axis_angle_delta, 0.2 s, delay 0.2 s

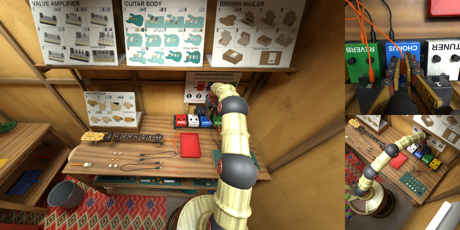R 752 -210 158, -5 0 -100, 13 99 0, 9. Base. Camera 62 180 901, 70 -8 -71, -11 -99 0

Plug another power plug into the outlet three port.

position: 1.2 -0.1 0.1; rotation: 0.01 -0.93 0.35 0.4; gripper: 0.0
base: 0.0 0.0 0.0
